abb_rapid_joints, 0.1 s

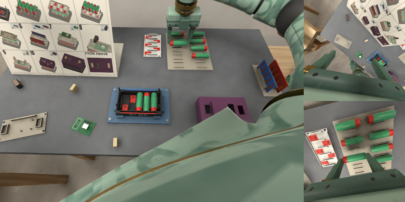R joints 72 57 -67 90 -140 112 22, 502 -367 60, 0 0 -100, -48 -88 0, 69. L joints 125 33 -97 86 157 -124 97, 492 174 318, 0 0 -100, 0 -100 0, 110. Torso joints 355. Base. Head -29 62. Camera 117 -31 472, 41 -23 -88, -48 -88 0
T_ROB_R: MoveAbsJ [71.9,56.9,-67.4,90.4,-139.9,112.4,22.4], vmax, fine, tool0;
T_ROB_R: g_MoveTo 69.1;
T_ROB_L: MoveAbsJ [125.0,32.7,-97.4,86.1,157.2,-124.5,97.5], vmax, fine, tool0;
T_ROB_L: g_MoveTo 110.0;
Set_torso [354.7];
Set_base [0.0,0.0,0.0];
Set_head [-28.7,62.0];

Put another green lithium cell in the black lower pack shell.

T_ROB_R: MoveAbsJ [75.2,56.8,-69.4,96.7,-140.2,116.0,19.1], vmax, fine, tool0;
T_ROB_R: g_MoveTo 59.3;
T_ROB_L: MoveAbsJ [124.9,32.7,-97.3,86.1,157.2,-124.4,97.4], vmax, fine, tool0;
